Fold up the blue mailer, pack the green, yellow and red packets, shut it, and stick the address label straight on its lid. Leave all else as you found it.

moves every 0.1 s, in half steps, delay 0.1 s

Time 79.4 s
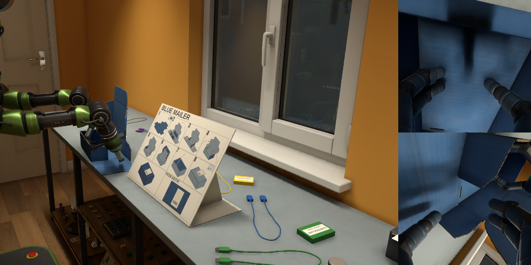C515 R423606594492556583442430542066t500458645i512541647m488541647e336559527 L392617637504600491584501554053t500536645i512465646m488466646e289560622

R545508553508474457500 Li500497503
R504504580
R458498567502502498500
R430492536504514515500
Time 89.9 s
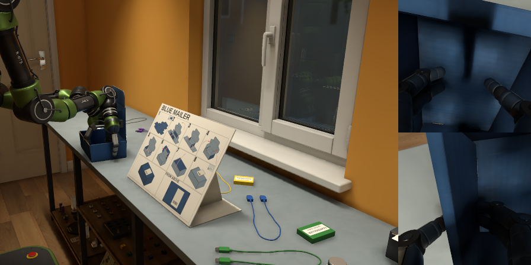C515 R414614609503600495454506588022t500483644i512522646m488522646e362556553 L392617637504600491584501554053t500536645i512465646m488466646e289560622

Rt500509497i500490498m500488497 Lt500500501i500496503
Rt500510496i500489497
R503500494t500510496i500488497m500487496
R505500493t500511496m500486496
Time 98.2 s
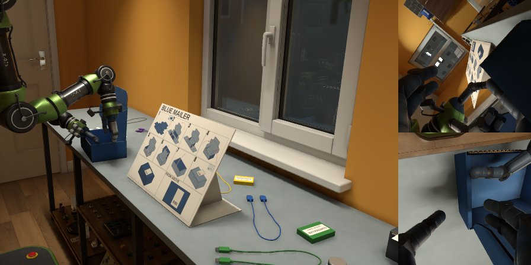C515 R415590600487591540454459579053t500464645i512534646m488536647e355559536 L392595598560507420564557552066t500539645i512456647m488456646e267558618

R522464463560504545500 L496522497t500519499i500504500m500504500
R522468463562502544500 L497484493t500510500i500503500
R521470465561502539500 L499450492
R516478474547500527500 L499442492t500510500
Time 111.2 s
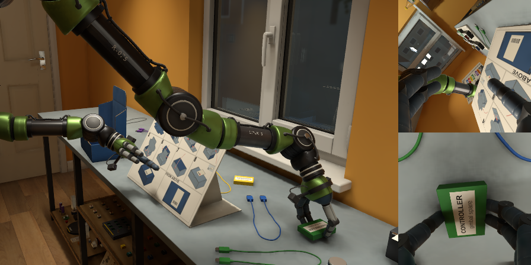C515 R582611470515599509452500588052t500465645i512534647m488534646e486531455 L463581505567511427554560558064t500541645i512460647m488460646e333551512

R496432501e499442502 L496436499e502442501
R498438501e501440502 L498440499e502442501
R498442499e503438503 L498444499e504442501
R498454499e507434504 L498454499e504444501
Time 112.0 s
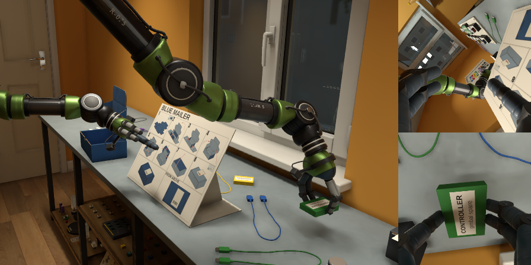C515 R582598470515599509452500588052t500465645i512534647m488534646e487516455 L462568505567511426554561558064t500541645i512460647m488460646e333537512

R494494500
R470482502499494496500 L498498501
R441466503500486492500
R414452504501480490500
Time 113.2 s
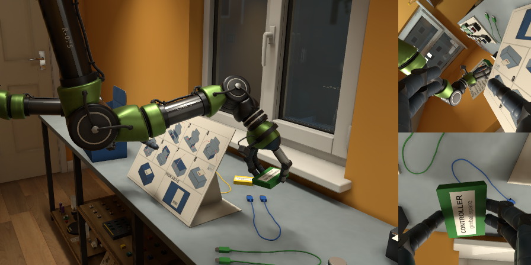C515 R543576472527594519426508567052t500465645i512534647m488534646e437539440 L462568505567510426554560558064t500541645i512460647m488460646e333537512

R378418509505462481500
R377420513504466485500
R375426518503476488500
R374434522502484494500
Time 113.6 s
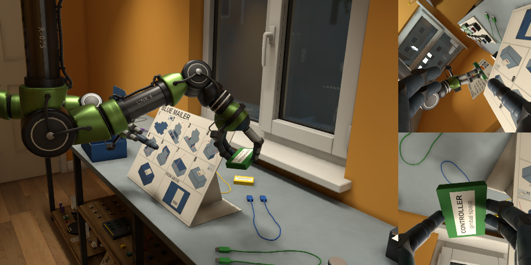C515 R522562475532591527416514552052t500465645i512534647m488534646e419539431 L462568505567510426554560558064t500541645i512460647m488460646e334537512

R372440524
R371442526
R369444525500500500500
R384450523
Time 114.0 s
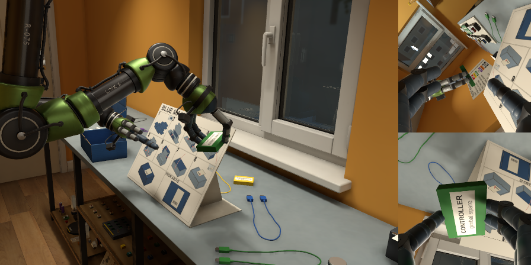C515 R502553479532591528415515550052t500465645i512534647m488534646e409537420 L462568505567510426554560558064t500541645i512460647m488460646e334537512

R419466516
hold
hold
hold
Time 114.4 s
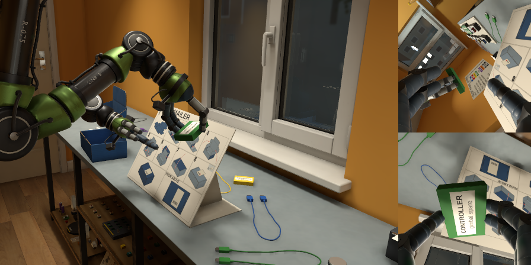C515 R495550480532591527415515550052t500465645i512534647m488534646e409535414 L462568505567510426554560558064t500541645i512460647m488460646e334537512

hold
hold
B500500502
B500501509
B500501520
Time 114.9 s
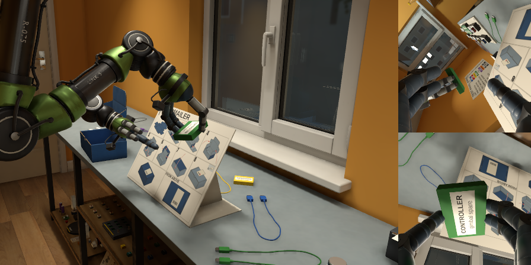C515 R495550481532591528415515550052t500465645i512534647m488534646e409535415 L462568505567511427554560558064t500541645i512460647m488460646e333537512

B500502532
B500503544
B500504554
B500504563
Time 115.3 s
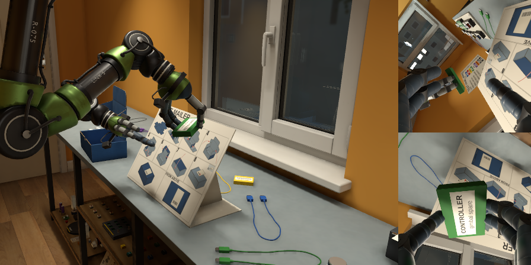C515 R492550493529591531410515541052t500465645i512534647m488534646e414536420 L457568514574511434548560564064t500541645i512460647m488460646e327537508

B500504571
B500504577
B499505581
B499505582
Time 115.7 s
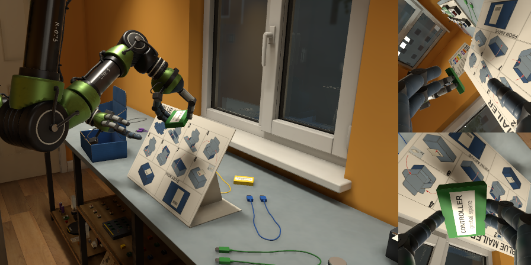C515 R482550518522591536404515522052t500465645i512534647m488534646e421536430 L444568531586511451534560572064t500541645i512460647m488460646e318537497

B500505582
R497498498 B500505580
B500505576
B499504570
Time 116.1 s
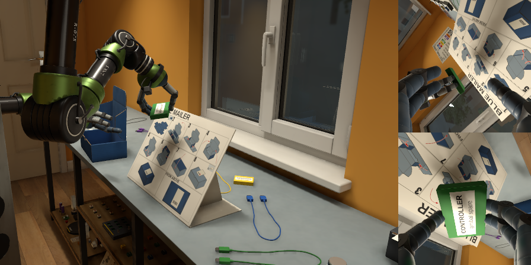C515 R465550542513591540401515499052t500465645i512534647m488534646e426536443 L424568547595511472516560578064t500541645i512460647m488460646e310537484

B500503562
B500503553
B500503542
B500502531
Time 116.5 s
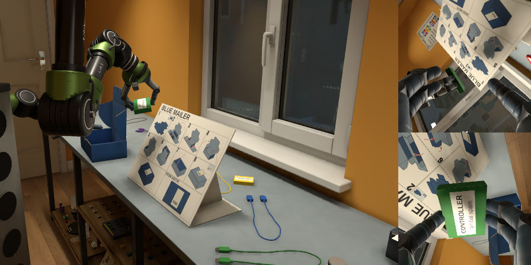C515 R449550557506591542403515482052t500465645i512534647m488534646e428535452 L409568554599510488503560580064t500541645i512460647m488460646e306537475

B500501519
B500500510
R502500499501500502500 B501500511
B504498522
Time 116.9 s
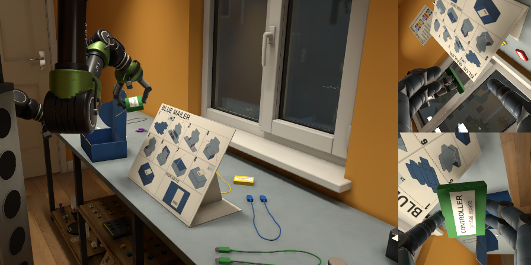C515 R444550561504591542404515477052t500465645i512534647m488534646e428535454 L403568557599510494498560580064t500541645i512460647m488460646e306537472

B506497538
B508496552
B509496562
B511495570
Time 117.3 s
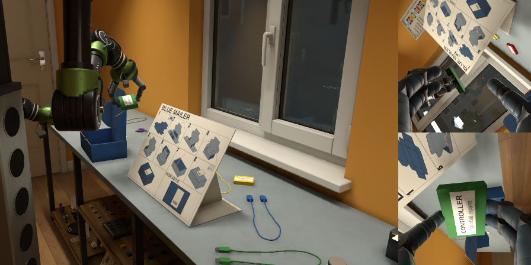C515 R434550571498590543407514466052t500465645i512534647m488534646e431535465 L395568562599511505489560579064t500541645i512460647m488460646e308537466

R499498498 B512494575
B512494577
B511495575
B510496570
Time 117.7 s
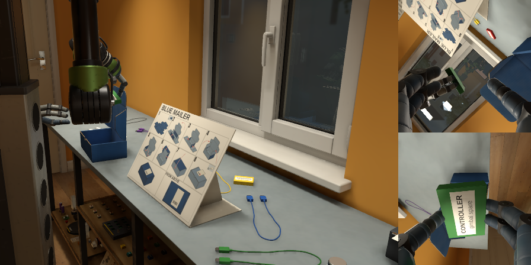C515 R413550587489591541416514447052t500465645i512534647m488534646e432535483 L376568570596511526473560575064t500541645i512460647m488460646e312537457

B509496562
B508496551
B506497537
Rt500514498i500486497 B503498522
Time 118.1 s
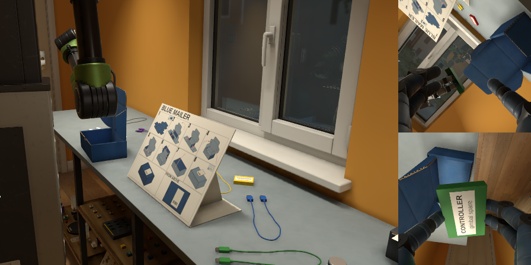C515 R394550596483591539426514434052t500465645i512534647m488534646e431535495 L361568573590510542461561569064t500541645i512460647m488460646e315537452

hold
hold
hold
hold
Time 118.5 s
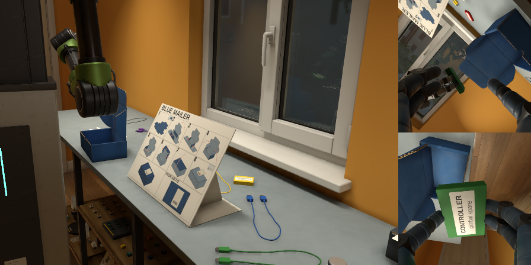C515 R392550597482591538428514432052t500464645i512534646m488534646e431535496 L359568573589511544459560568064t500541645i512460647m488460646e316537451

hold
R504520516498522508500
R509540530496546514500
R511558544496564520500
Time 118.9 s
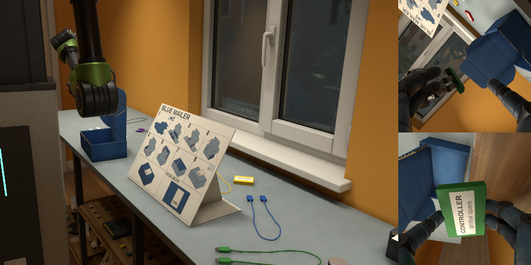C515 R392551598482590539425513435052t500464645i512534646m488534646e430536498 L359568573589511544459560568064t500541645i512460647m488460646e316537451

R513564548496572522500
R511566550496574524500
R513566550494576524500
R513566550494576524500
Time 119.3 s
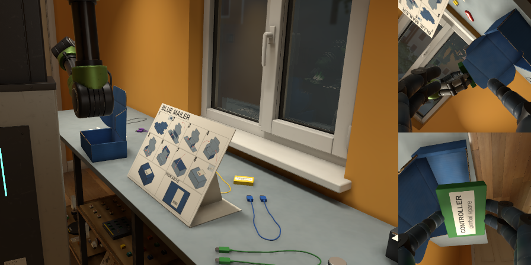C515 R393561606486589543405501468052t500464645i512534646m488534646e424538506 L359568573589511544459560568064t500541645i512460647m488460646e316537451

R513566550494576524500
R513566550494576522500
R513566550494576524500
R513566550494576524500
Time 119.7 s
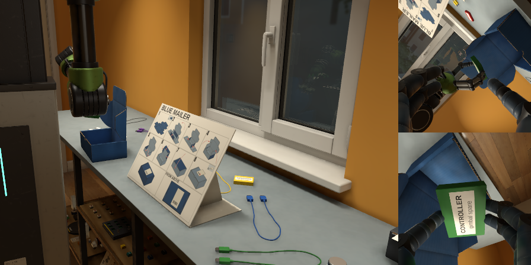C515 R395572614492589544401488508052t500464645i512534646m488534646e418540516 L359568573589511544459560568064t500541645i512460647m488460646e316537451

R513566550494576524500
R513566550494576524500
R513566550494574524500
R513566550494574524500
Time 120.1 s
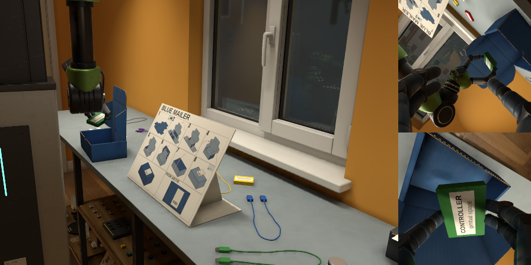C515 R397583622499590544415476547052t500464645i512534646m488534646e413539527 L359568573589511544459561568064t500541645i512460647m488460646e316537451

R513562548494572522500
R511544534496554516500
R506524518
hold
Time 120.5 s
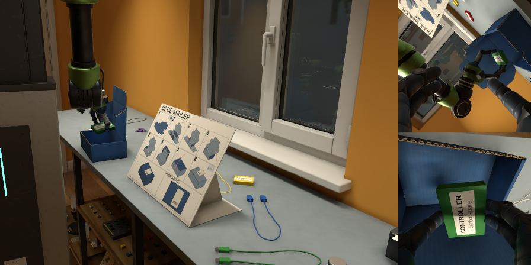C515 R399592629504591541440470574052t500464645i512534646m488534646e411538537 L359568573589511544459561568064t500541645i512460647m488460646e316537451

hold
hold
hold
R498514502494500500500
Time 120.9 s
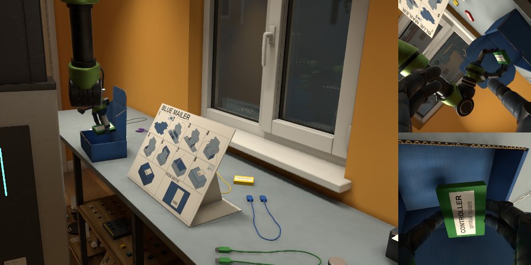C515 R399593630504591541442469576052t500464645i512534646m488534646e411538537 L359568573589511544459560568064t500541645i512460647m488460646e316537451

R498532504488502498500
R496558506478506496500
R496578506470510493500
R496590506464514491500
